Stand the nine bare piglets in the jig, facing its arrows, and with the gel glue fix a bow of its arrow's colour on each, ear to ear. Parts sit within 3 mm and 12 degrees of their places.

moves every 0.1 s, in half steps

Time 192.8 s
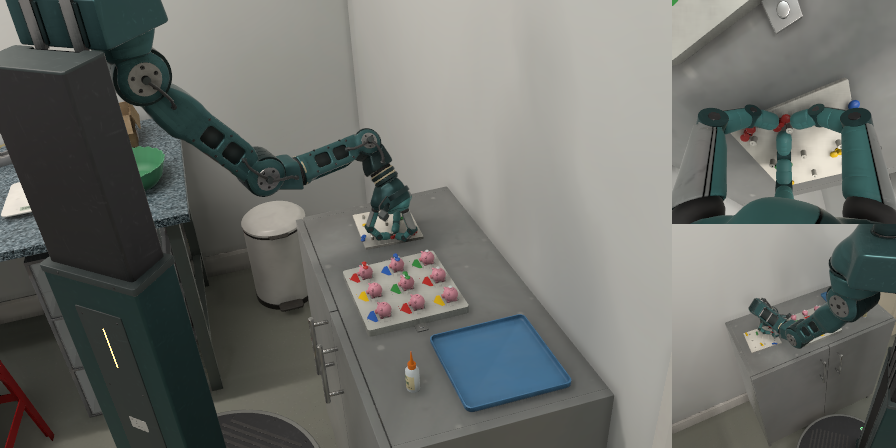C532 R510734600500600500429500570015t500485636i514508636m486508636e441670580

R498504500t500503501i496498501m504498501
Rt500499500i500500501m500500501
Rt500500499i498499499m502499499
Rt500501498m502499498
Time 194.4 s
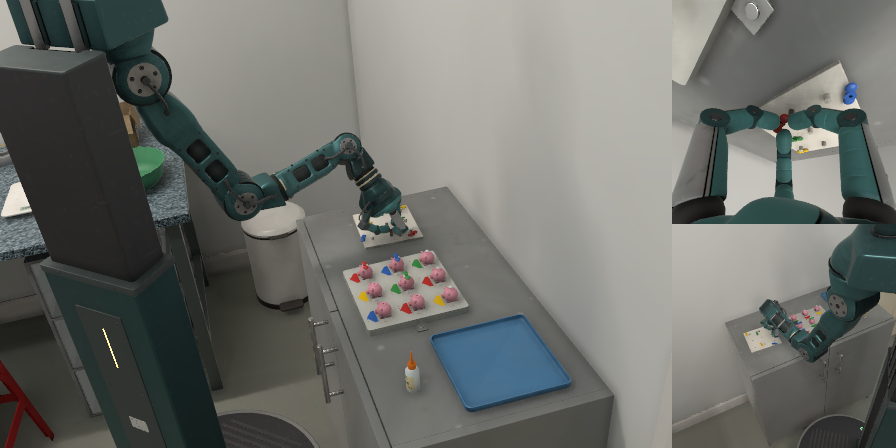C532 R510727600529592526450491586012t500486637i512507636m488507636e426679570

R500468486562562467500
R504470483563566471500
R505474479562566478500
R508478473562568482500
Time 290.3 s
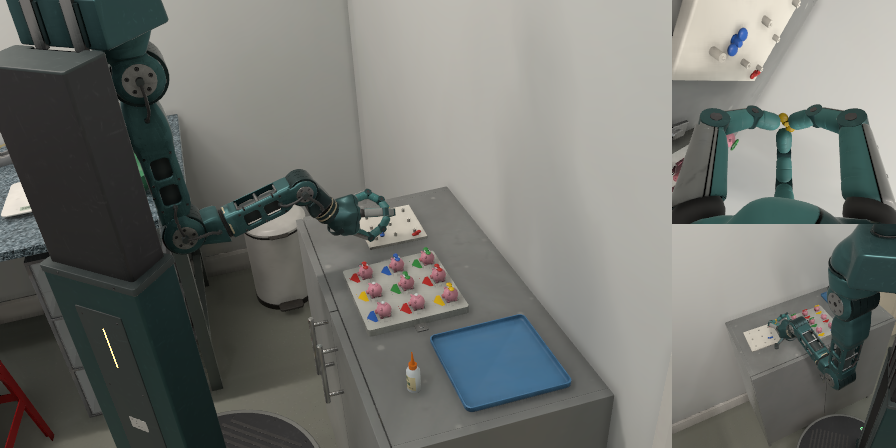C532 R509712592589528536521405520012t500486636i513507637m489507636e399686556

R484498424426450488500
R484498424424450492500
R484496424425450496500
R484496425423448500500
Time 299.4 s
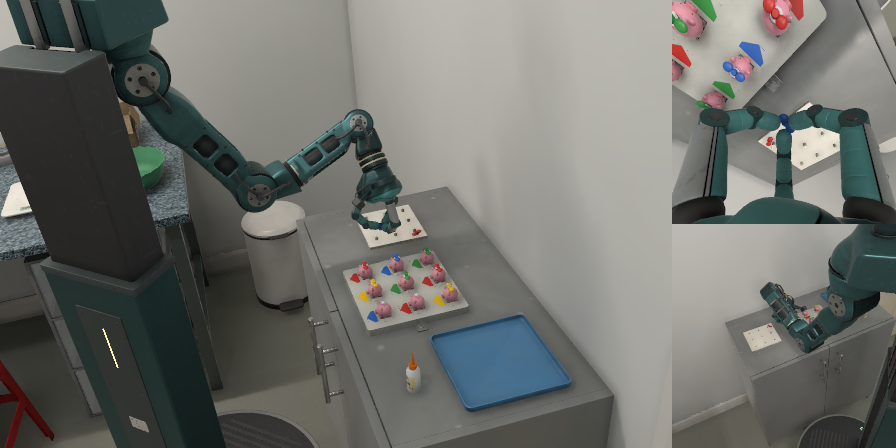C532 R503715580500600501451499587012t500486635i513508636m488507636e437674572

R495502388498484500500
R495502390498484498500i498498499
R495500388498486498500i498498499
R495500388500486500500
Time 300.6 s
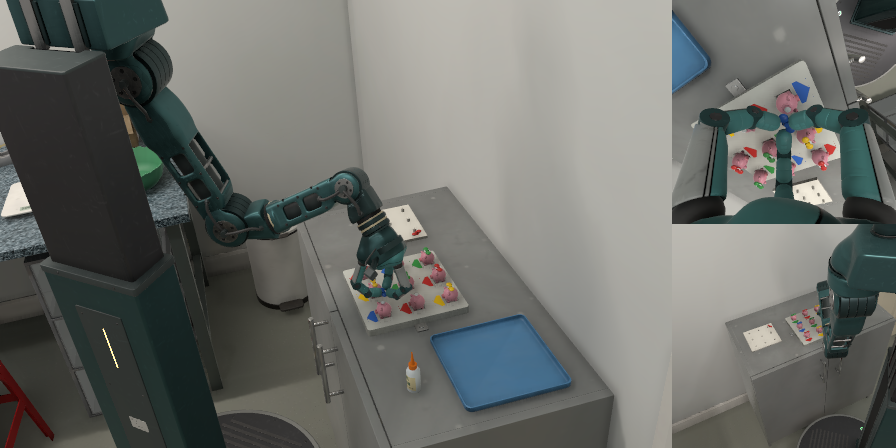C532 R501719528500600500430500572012t500486635i513508636m488507636e427680550

hold
hold
R499508496496502503500
R497516494492502503500
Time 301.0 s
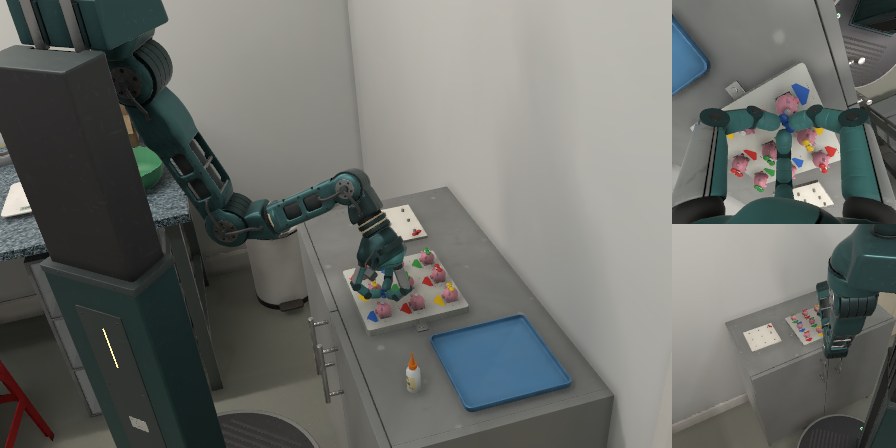C532 R501720527499600498431500572012t500486635i513508636m488507636e427680551

R497518496492500503500
R498518498496500503500
R500514500i497497498m501500500
R500510498
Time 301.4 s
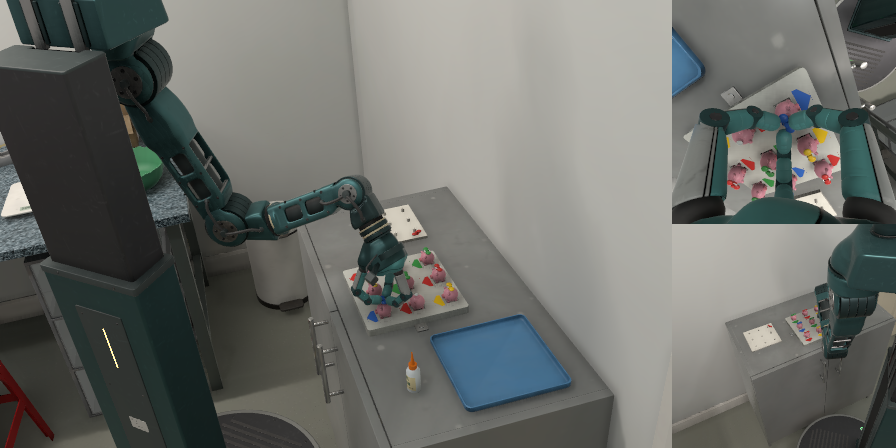C532 R501724527498600496431501572012t500486635i513508636m488507636e426681551

R500508500
R500506500i498498498
hold
hold
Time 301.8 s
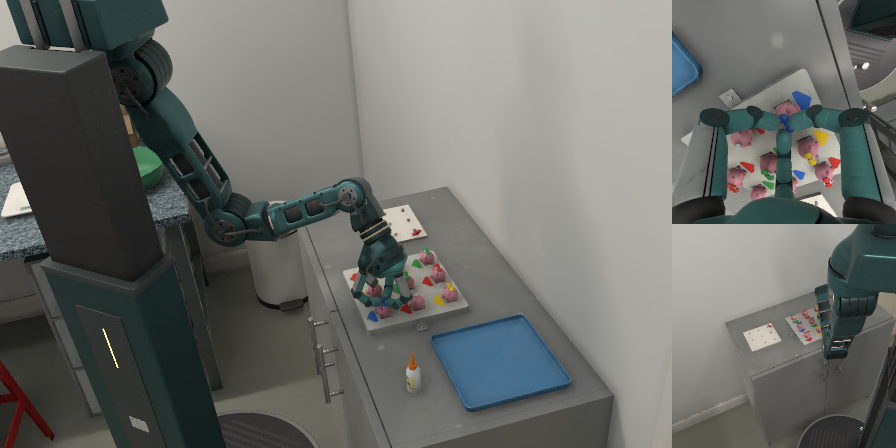C532 R501725526498600496431501572012t500486635i513507635m488507636e426681551

Ri498498499
Ri499499500
Rt500499500i501500500m499500500
Rt500498500i501501500m499501500
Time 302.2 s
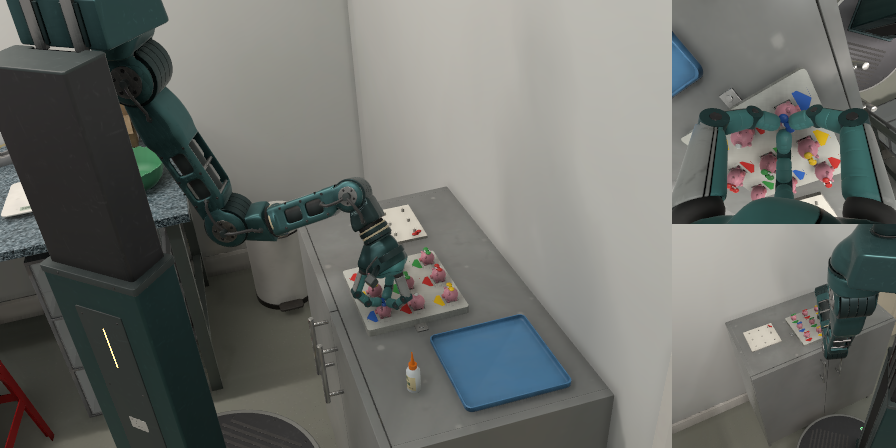C532 R501725526498600496431501572013t500486635i513508636m488507636e426681551

Rt500497500i502501500m498501500
Rt500497500i502501500m497502500
hold
Rt500498501
Ri501501501
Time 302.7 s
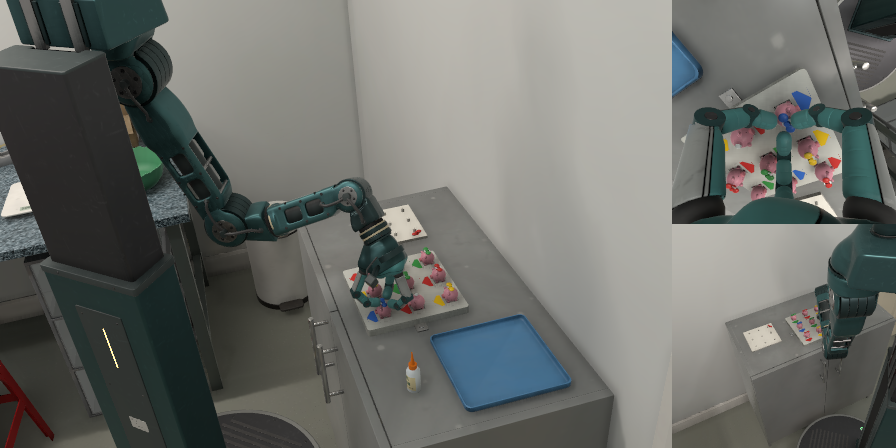C532 R501725526498600496431501572020t500482636i516509636m484509636e426681551

hold
hold
R500490500502504498500
R500480500505510491500
R498470500517526474500
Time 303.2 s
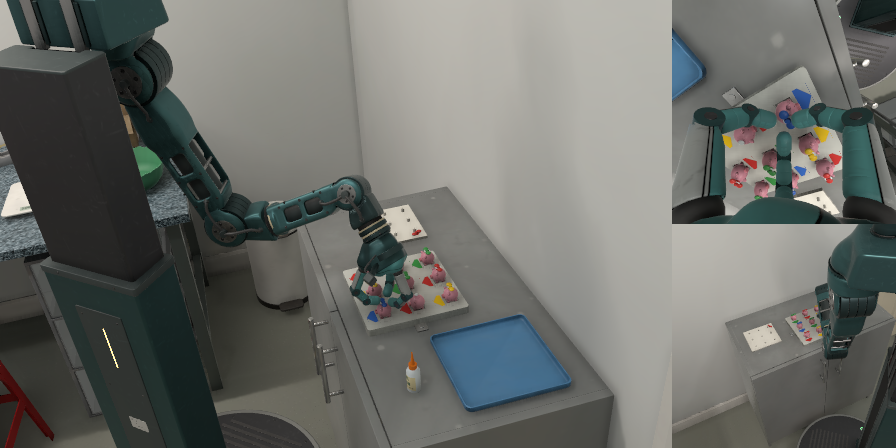C532 R501723526500600498433502575020t500481636i516509637m484509636e426681551

R494464501529542458500
R495458505538554450500
R498456512544556450500
R501460524548556451500
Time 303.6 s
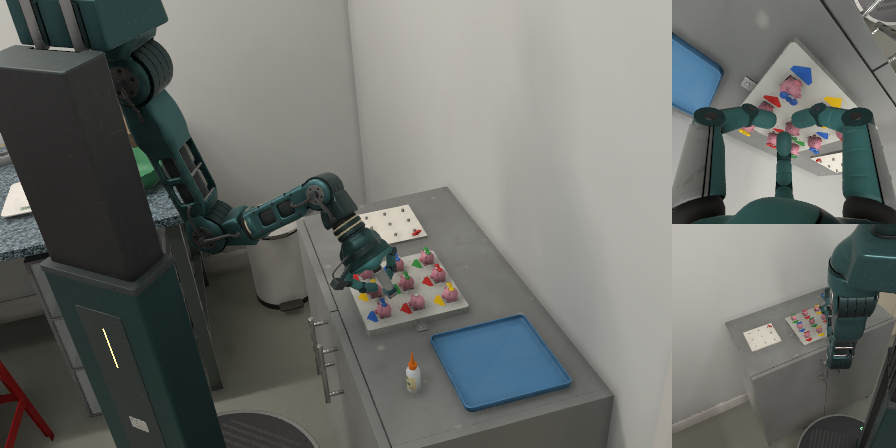C532 R501714528536592516464498593020t500481636i516509637m484509636e414684551

R507466533552556455500
R512474543559554460500
R513480551564552465500
R516488556569552471500
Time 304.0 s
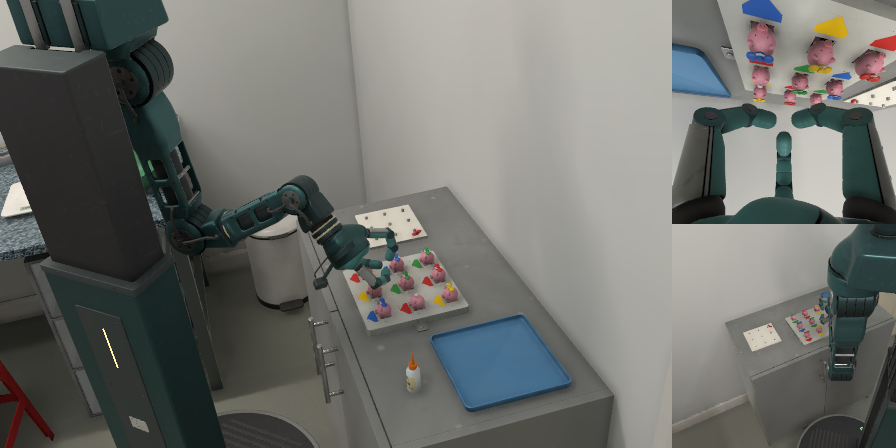C532 R504707537570566528497463593020t500481636i516509637m484509636e404685554

R518496560571550476500
R519502564572550482500
R519502564573550488500
R519502564574550492500
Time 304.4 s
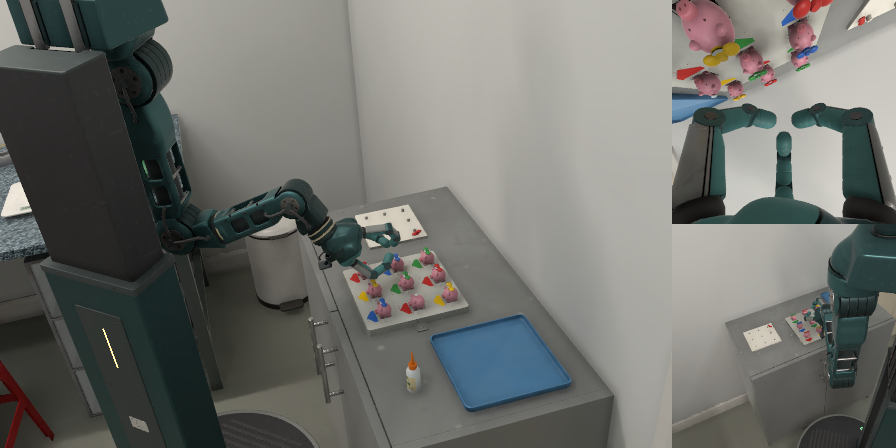C532 R509706551588540526519421558020t500481636i516509637m484509636e398686555

R519502566574548496500
R519500566575548500500
R521500566575548504500
R521498568574548508500
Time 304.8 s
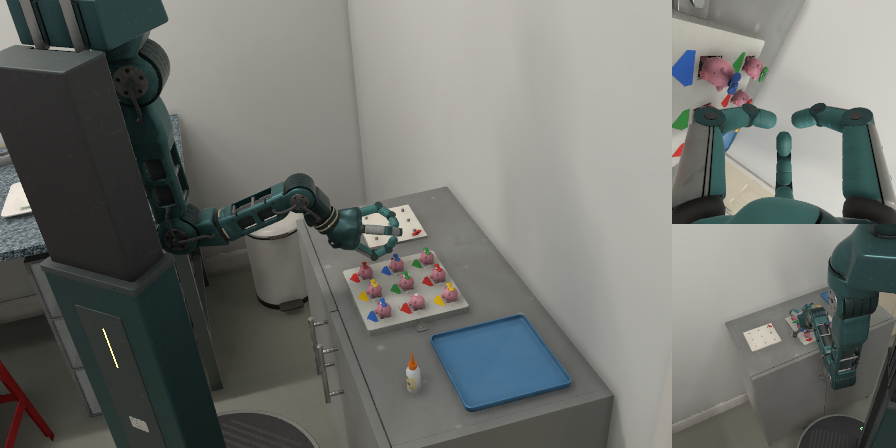C532 R513706565595529511529404500020t500481636i516509637m484509636e399686555

R521498566572550512500
R521498566573550516500
R521498564572550523500
R521498564570550527500
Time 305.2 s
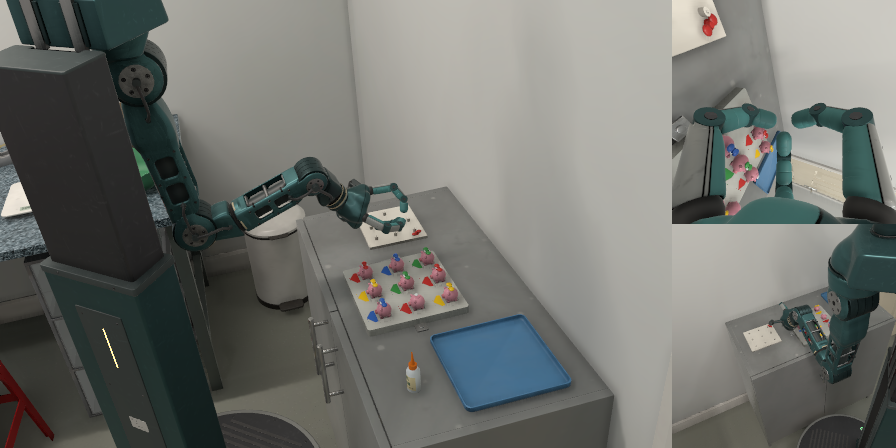C532 R517706578592539493528423442020t500481636i516509637m484509636e407685557

R520498562569550529500
R520502560565550534500
R522506556562550540500
R521512552559550547500
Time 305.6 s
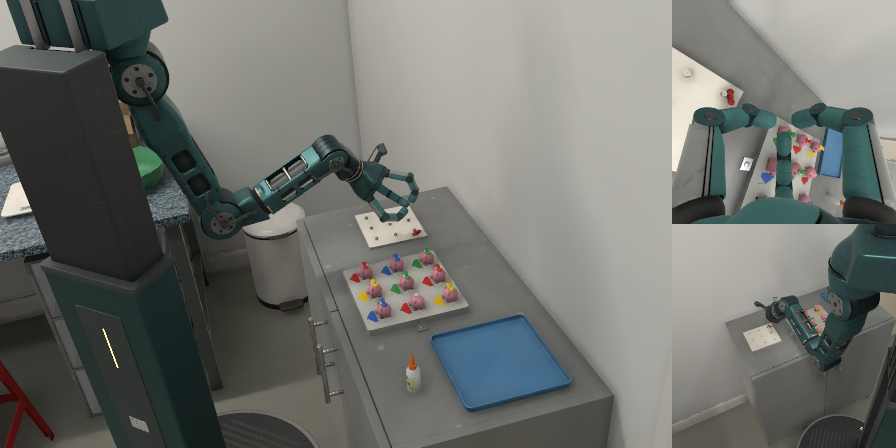C532 R521707591574565486513466407020t500481636i516509637m484509636e420682563

R518520546555552549500
R517528538548552554500
R516534528540552559500
R512536516533550562500
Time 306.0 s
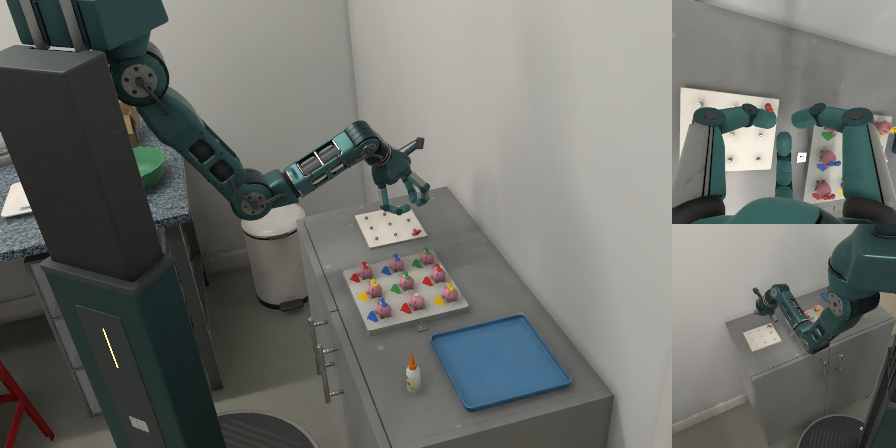C532 R524714600538592492481499402020t500481636i516509637m484509636e437675568

R507534509526546561500
R505524503519534548500
R502514500508522531500
R500508500502510516500
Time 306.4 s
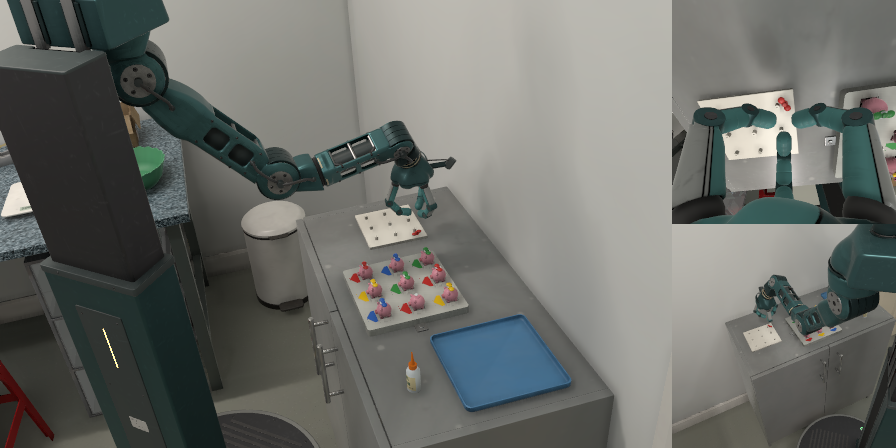C532 R524719601502600500456501410020t500481636i516509637m484509636e451665569

R498502500
hold
hold
R500514500500502500500
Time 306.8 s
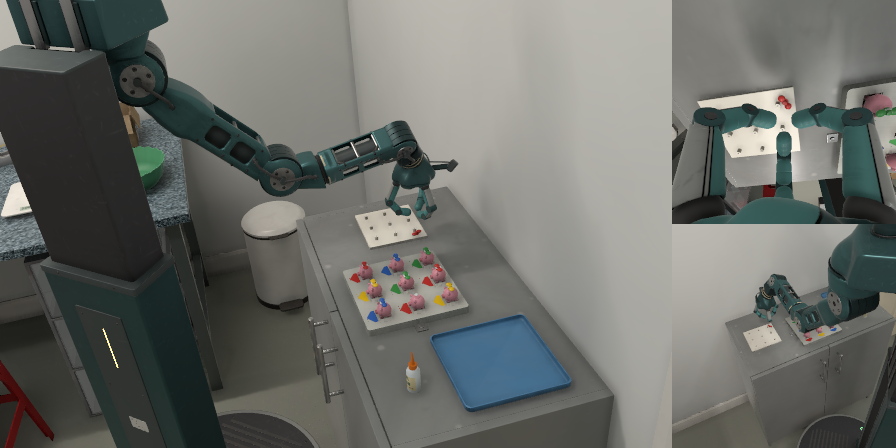C532 R524720601500600500455500411020t500481636i516509637m484509636e452664569

R501530504500506500500
R499546504500508500500
R499552504500506500500
R498546502
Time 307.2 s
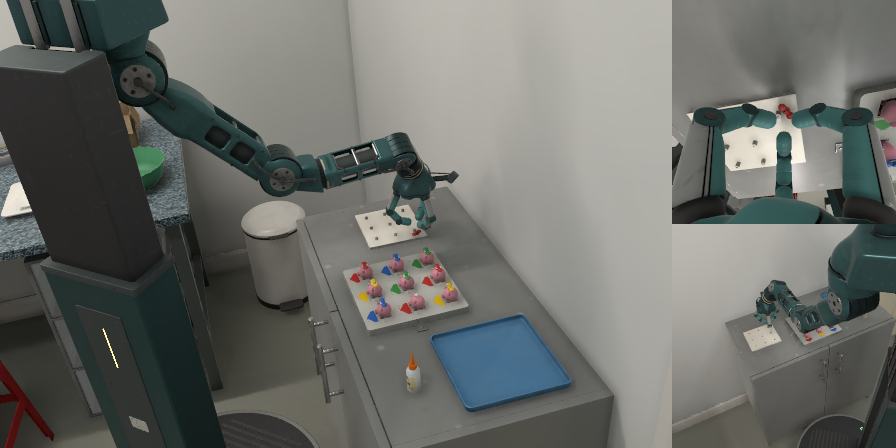C532 R524728602499600500451500413020t500481636i516509637m484509636e452665570

R500532502
R500522500
R500518500
hold
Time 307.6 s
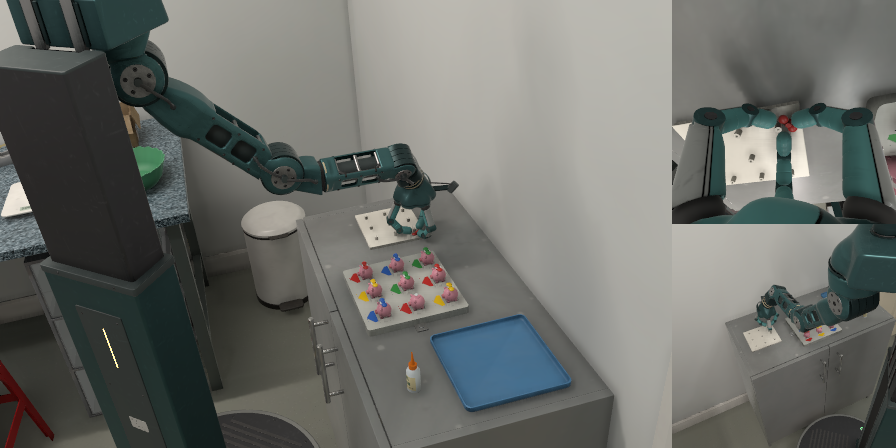C532 R524734602500600500451500413020t500481636i516509636m485509636e453664570

Rm499501501
R498506500t500503501i498499501m501499501
R498504500500500500500t500505501i496498501m504498501
hold
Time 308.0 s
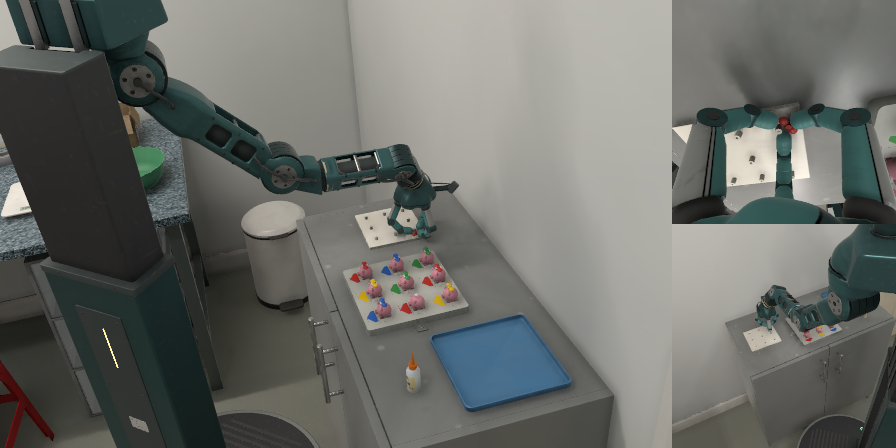C532 R524734602500600500451500413016t500484636i514508636m486508636e453664570

Rt500504500i496498500m504498500
Rt500504500i498499500m504497500
Rt500500499i499499499m501499499
Rt500500499i497498498m503498498
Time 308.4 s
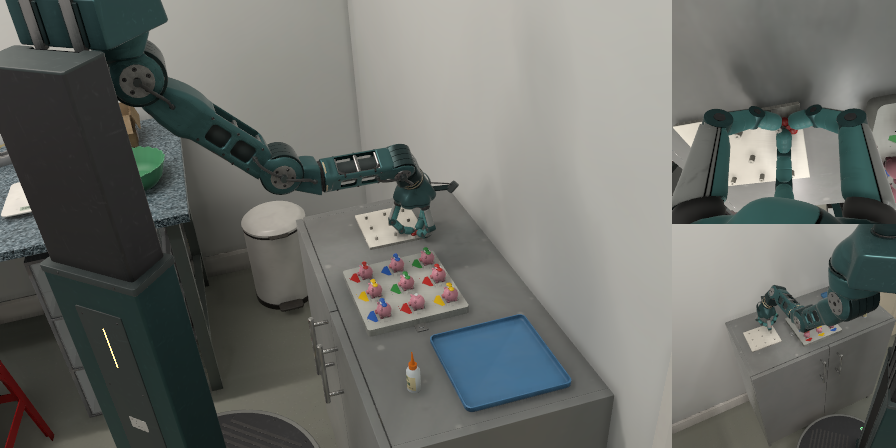C532 R524734602500600500451500413011t500488637i513507637m488507637e453664570

hold
Rt500501499
hold
hold
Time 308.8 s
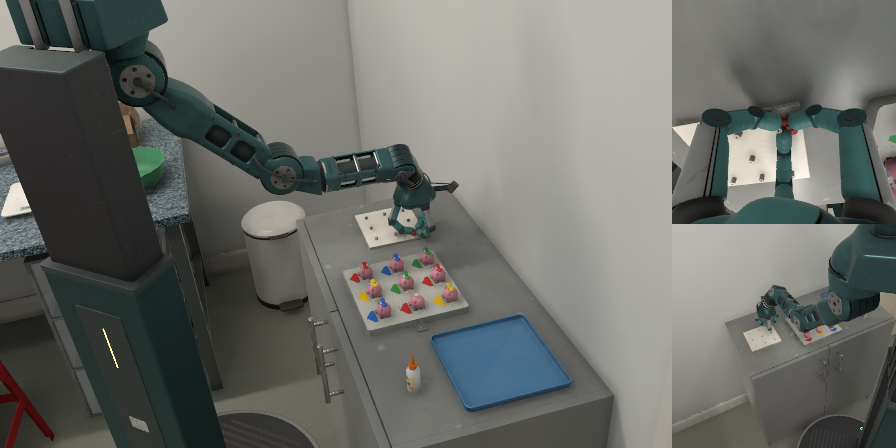C532 R524734602500600500451500413011t500487636i513507636m488507636e453664570

R500504498
R502502498
R500494498
R500484498500500498500m503499498
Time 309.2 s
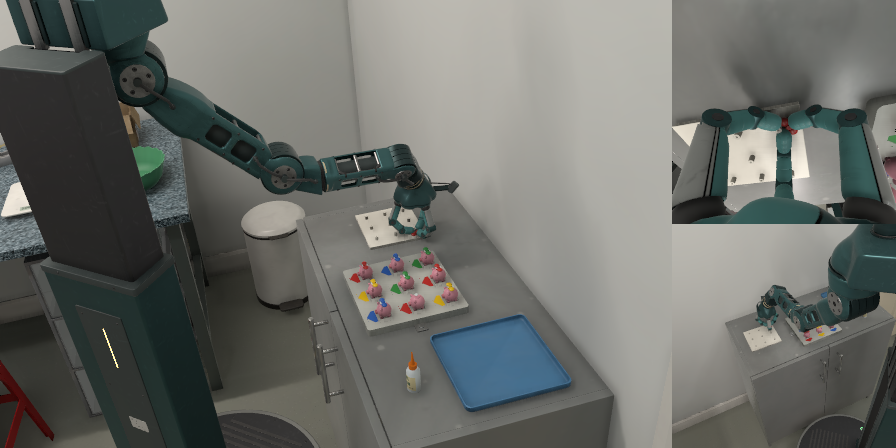C532 R524733602500600500451500413011t500487636i513507637m488507636e453664570

R498478500496490486500i496498498
R496476501490476473500
R492474501479460461500
R488470500469446450500
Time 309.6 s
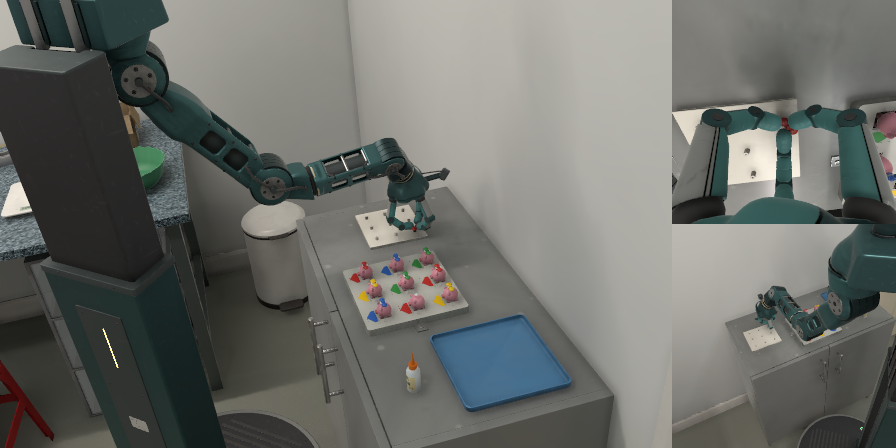C532 R524728602519598494466501406011t500488636i513507637m488507636e444670569

R484470498461440447500
R479472495457438451500m503499498
R475476491454436456500i496498497m503499498
R468480488450436458500t500500501m503499499
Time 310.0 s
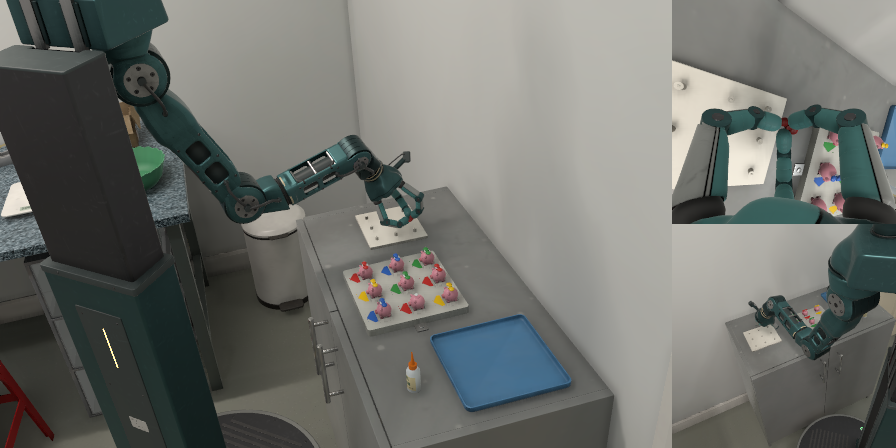C532 R521722600558580484507476403010t500488636i513507637m488507636e428679568

R464484487447436463500m503499499
R462488485443436467500m503499499
R461492483442436472500m503499498
R461496481442436476500m503499498
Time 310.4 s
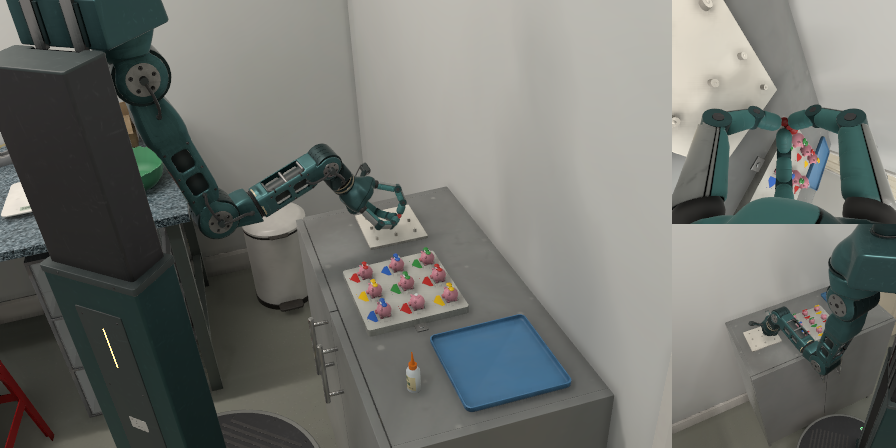C532 R514718597582557490536436432011t500487636i513507637m488507637e414684563

R461498479441436480500m503499498
R459500479439434482500m503500498
R459500479438434486500m503500498
R457500480438434490500m503500498
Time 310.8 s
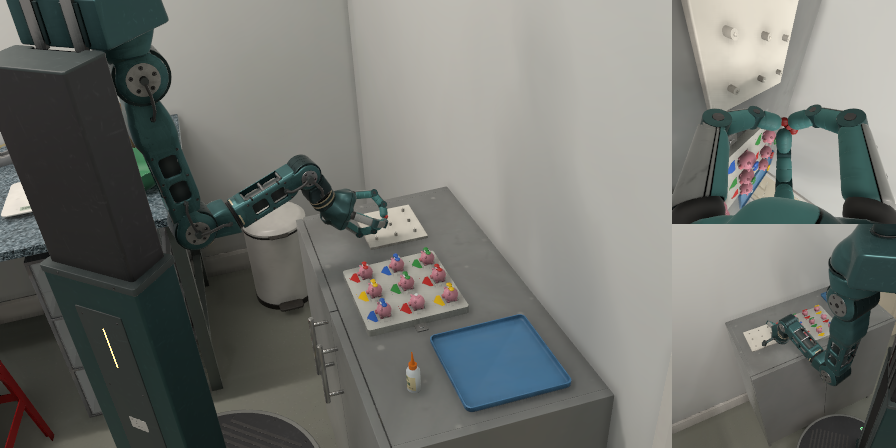C532 R505718593589545510546412488011t500487636i513507637m488507636e403685558

R457500480438434492500
R459500479437434496500m503500499
R459500479437434500500m503500499
R457502480438434504500m503500499
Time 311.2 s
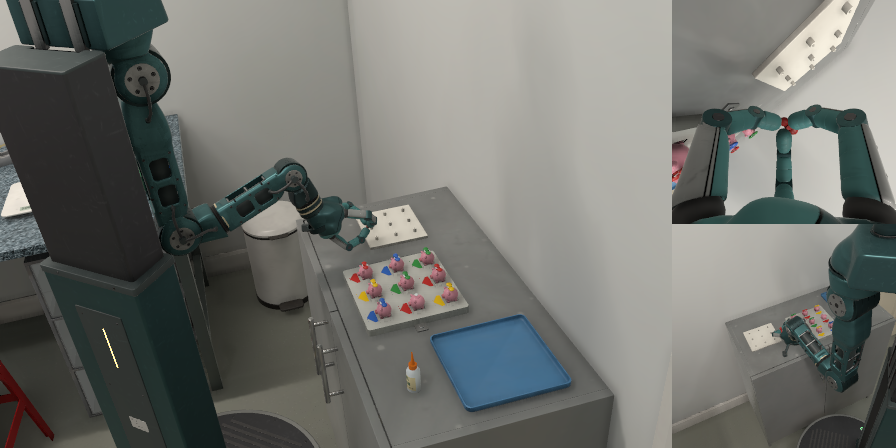C532 R496718589580552530534419548011t500487636i512507637m488507636e396686555

R457506480439434508500m503500499
R459510481437434513500m503500498
R464516485438434518500m503500498
R468522488441436524500m503500498
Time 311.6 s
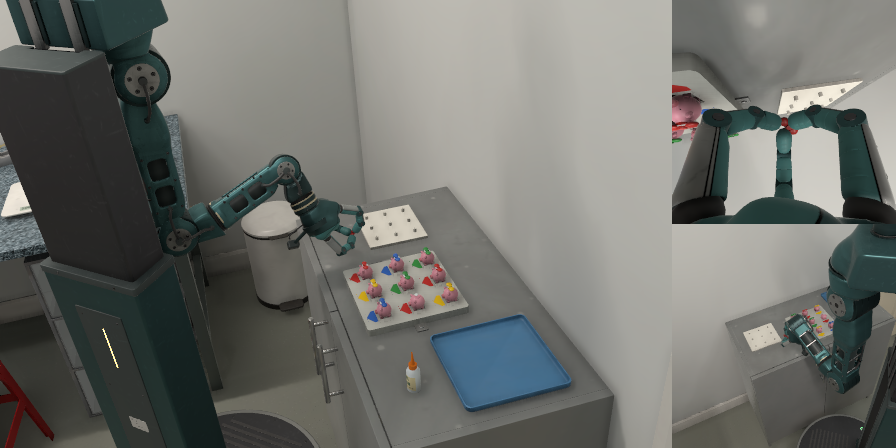C532 R486720585557574536505453588011t500487636i513507637m488507636e396686554

R474528489442438532500m503500499
R481532494443440538500m503500499
R490536499445444542500m503500499
R496536501451452543500m503500499
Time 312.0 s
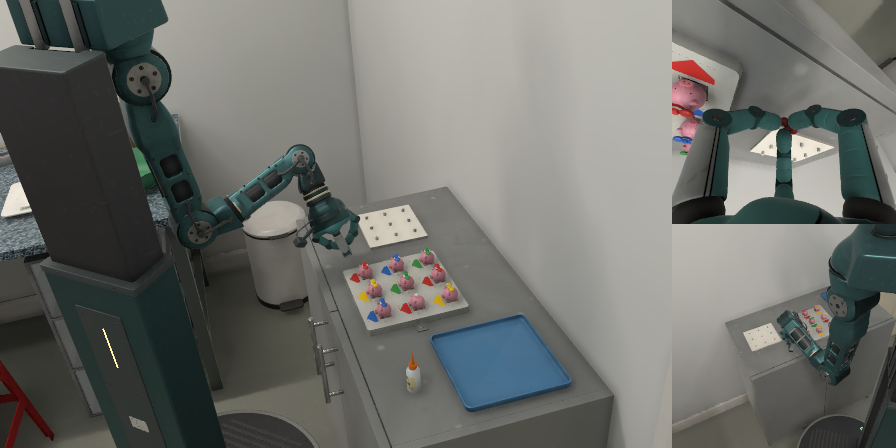C532 R481728583522596518471489595011t500487636i512507637m488507637e406685560

R500534502463464537500m503500499
R500532502475478526500m503500499
R500526500487490512500m503500498
R498518500i497498498m502500499
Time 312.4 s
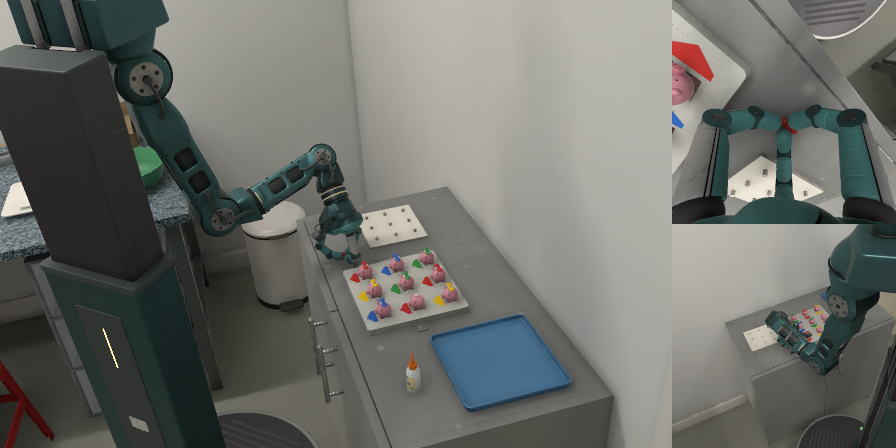C532 R481734583500600500455500589011t500487636i513507637m488507637e415683566

R498510500502500500500i499499499m501500500
Rt500499500i501500500m499500500
Rt500498500i501501500m499501500
Rt500497500i502501500m498501500
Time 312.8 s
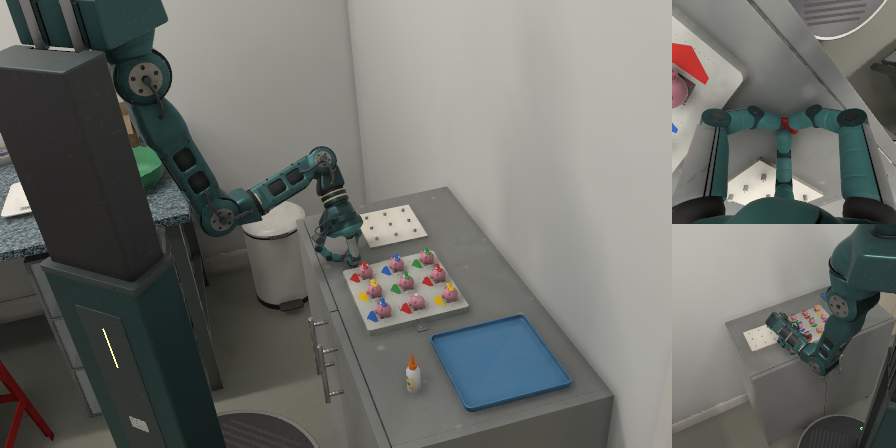C532 R480736583500600501455500589012t500486636i513507637m488507637e415683565

Rt500497500i503502500m497502500
Rt500495500i505503501m495503500
Ri505503501
Rm498501500
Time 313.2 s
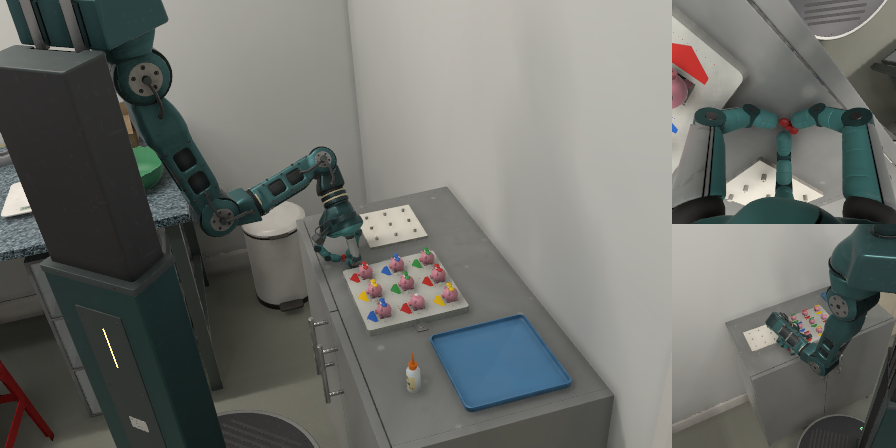C532 R480736583500600501455500589021t500482636i516509636m484509636e415683565

Ri504502501
Rt500501500
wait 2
R500492500
R500484500500498500500i501500501
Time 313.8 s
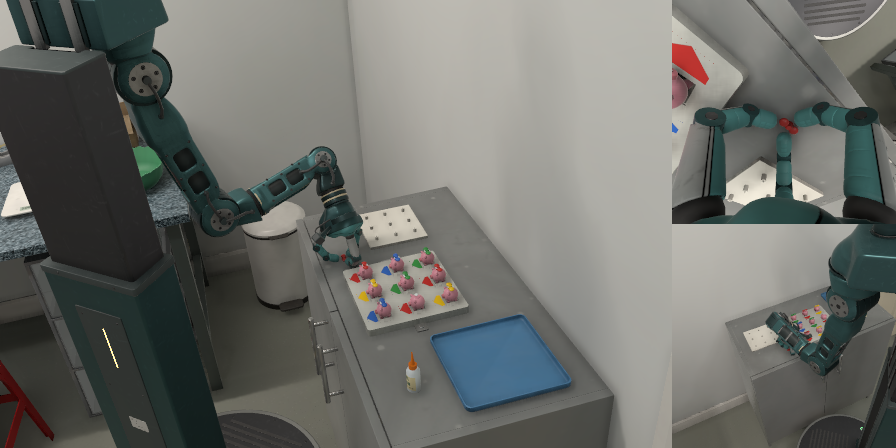C532 R480735583500600501455500589024t500482636i519511637m483510636e415683565

R503482504500486500500t500499500i498499500
R501486508498472500500
R499490508500468500500i497498499
R499492506500474500500
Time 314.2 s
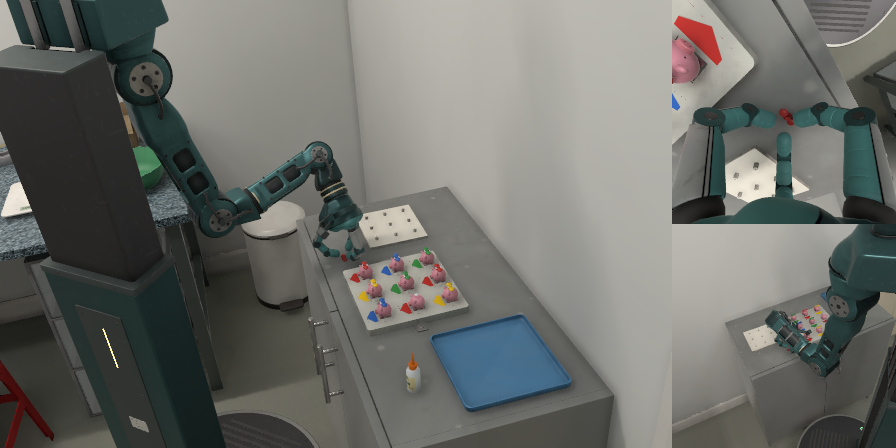C532 R481732584500600500441500581023t500481636i518510637m483510636e414684565

R500496502500486500500
hold
hold
hold
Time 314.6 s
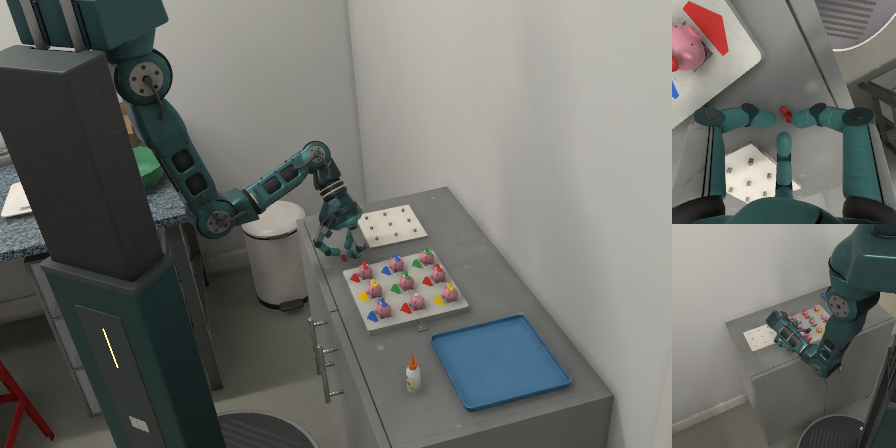C532 R481731584500600500436500577022t500481636i516509636m483510636e413684564

R500508500
R498514500500498500500
R498516500
R500516500
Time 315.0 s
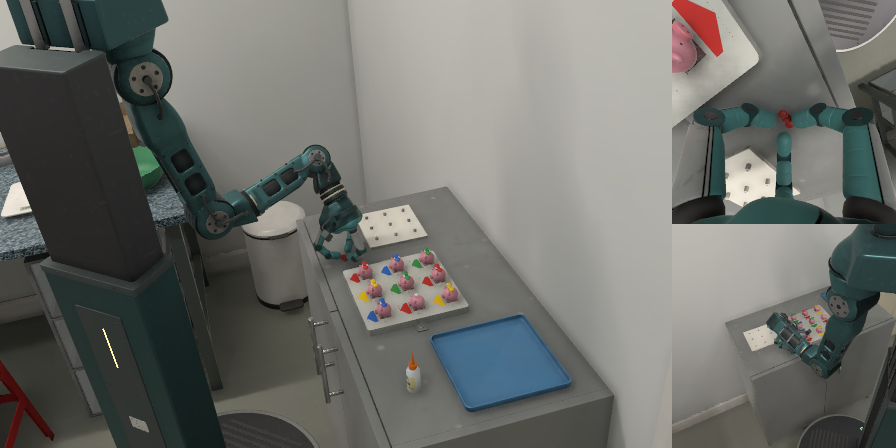C532 R480734584500600500435500576022t500481636i516509636m483510636e413684564

R500516500
R500514500
hold
R500506500
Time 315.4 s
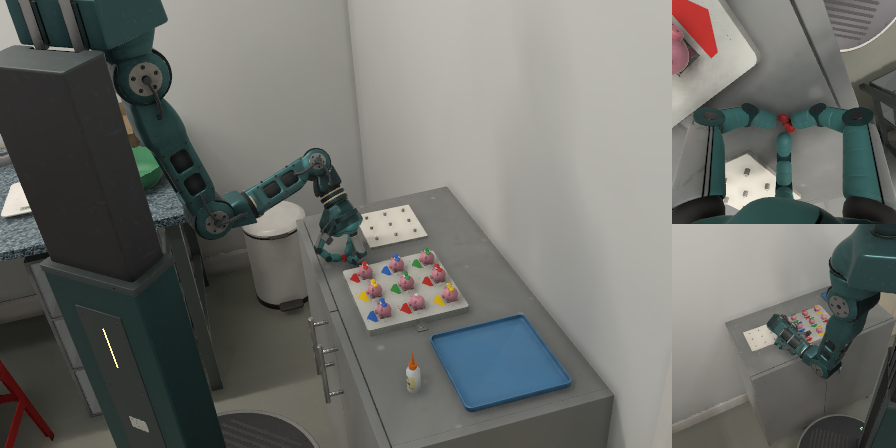C532 R480736584500600500435500576021t500481636i516509636m483510636e413684564

Rt500500501
Rt500504501i496498501m504498501
hold
Rt500504501
Rt500504500i496498500m504498500
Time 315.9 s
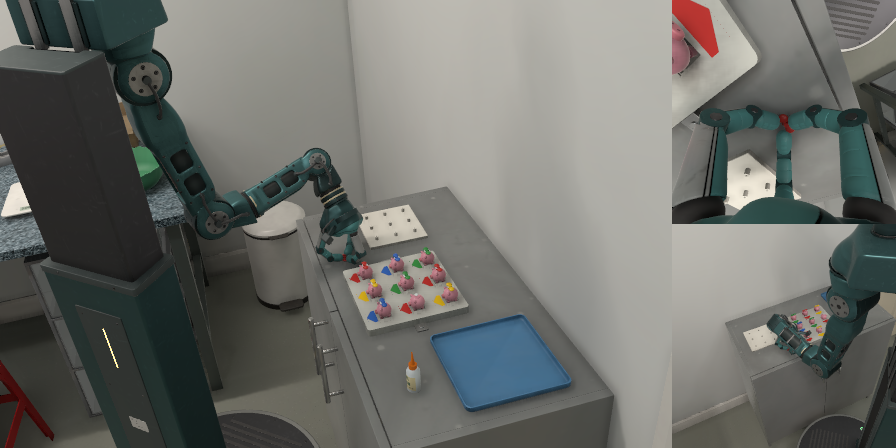C532 R481736584501600500435500576013t500486636i513507636m487508636e413684564

Rt500504500i496498500m504498500
Rt500500499i499499499m501499499
Rt500500499i497499498m502499498
hold
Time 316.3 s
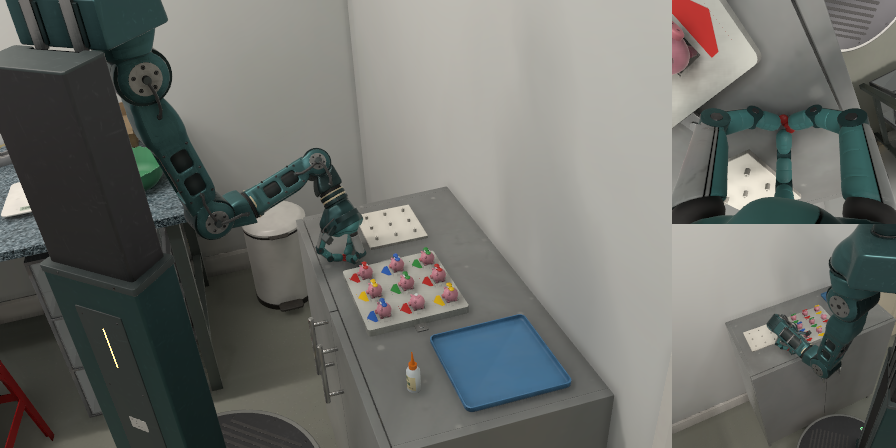C532 R481736584500600500435500576012t500486636i513507636m488507636e413684564

hold
hold
R498496500
R498484500
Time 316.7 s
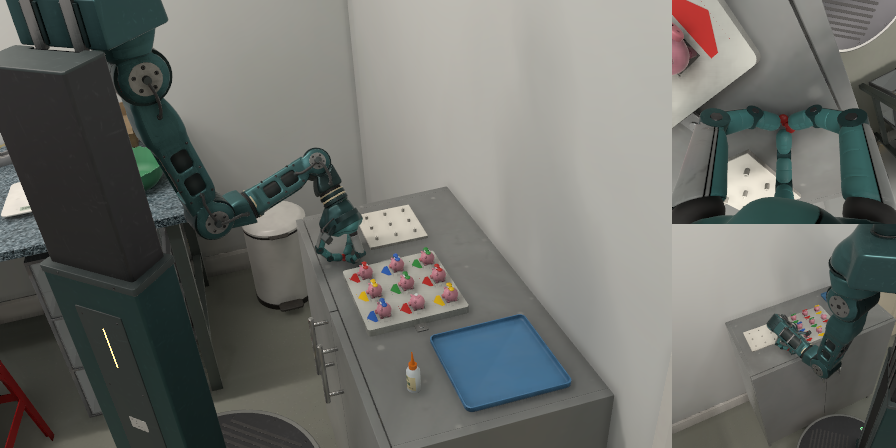C532 R480735584500600500435500576012t500486636i513507636m488507636e412684564

R502466500
R503450495500498500500
R514432482
R525422464500498500500
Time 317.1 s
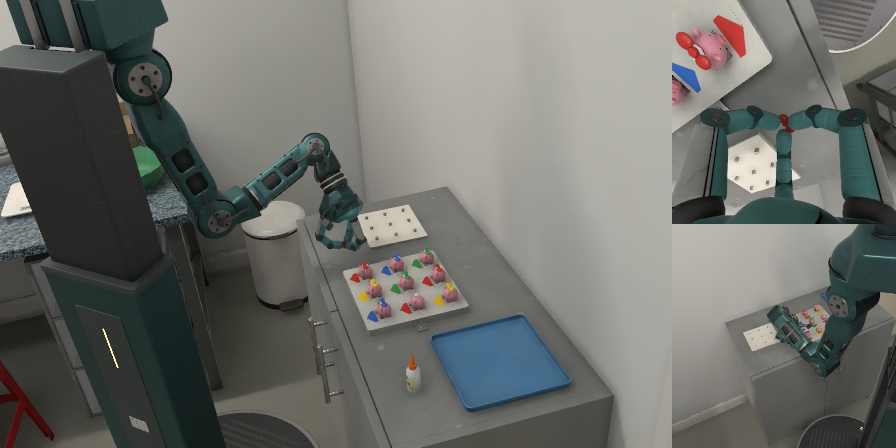C532 R482723582500600500435500576012t500486636i513507636m488507636e414684565

R543434442500496500500
R556458422
R564480409500496500500
R566494406
